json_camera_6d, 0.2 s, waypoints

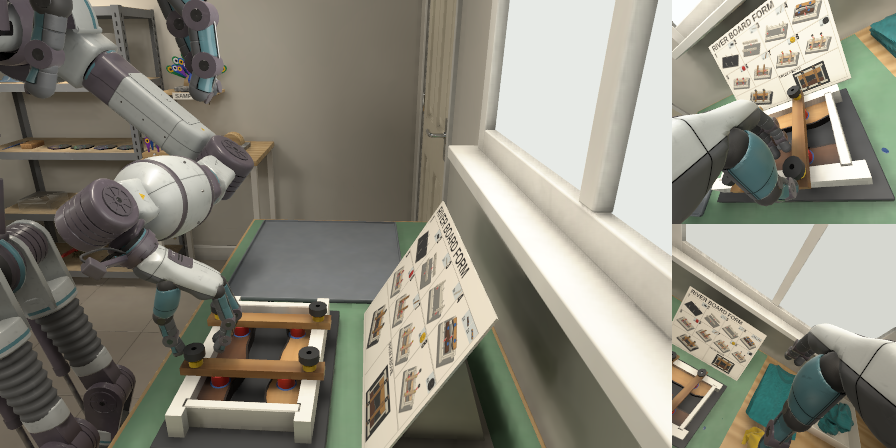R -181 -124 403, 1 93 36, 100 1 -5, 119, tips 21 -14 152, 30 130 154, 6 130 155. L -220 189 769, 0 93 36, -95 11 -28, 42, tips 21 -26 154, 34 -88 154, 9 -88 155. Base. Camera 561, -1 -93 -36
{"right": {"position": [-0.181, -0.124, 0.403], "rotation": [0.051, -0.364, 0.930, 0.999, 0.009, -0.052], "gripper": 0.119, "thumb": [0.021, -0.014, 0.152], "index": [0.030, 0.130, 0.154], "middle": [0.006, 0.130, 0.155]}, "left": {"position": [-0.220, 0.189, 0.769], "rotation": [0.299, 0.347, -0.889, -0.954, 0.109, -0.279], "gripper": 0.042, "thumb": [0.021, -0.026, 0.154], "index": [0.034, -0.088, 0.154], "middle": [0.009, -0.088, 0.155]}, "base": [0.000, 0.000, 0.000]}

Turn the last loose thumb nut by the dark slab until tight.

{"right": {"position": [-0.181, -0.125, 0.404], "rotation": [0.050, -0.362, 0.931, 0.999, 0.010, -0.050], "gripper": 0.119, "thumb": [0.021, -0.014, 0.152], "index": [0.030, 0.130, 0.154], "middle": [0.006, 0.130, 0.155]}, "left": {"position": [-0.170, 0.191, 0.764], "rotation": [0.299, 0.350, -0.888, -0.954, 0.107, -0.280], "gripper": 0.039, "thumb": [0.022, -0.029, 0.153], "index": [0.034, -0.087, 0.154], "middle": [0.009, -0.088, 0.154]}, "base": [0.000, 0.000, 0.000]}
